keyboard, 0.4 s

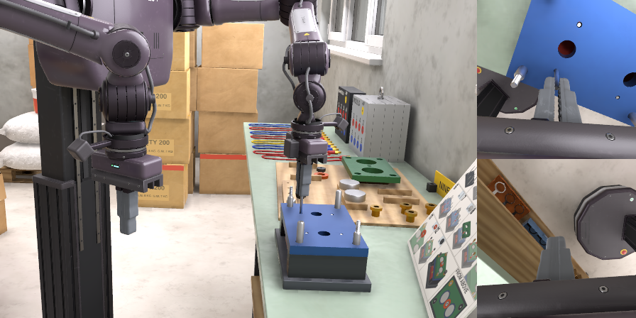R -170 325 779, 0 100 0, -86 0 52, 0. L 153 347 1068, 0 100 0, 34 0 -94, 4. Base. Camera 491, 1 26 97, 100 -3 0

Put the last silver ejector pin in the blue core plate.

L> f6 w1 x4
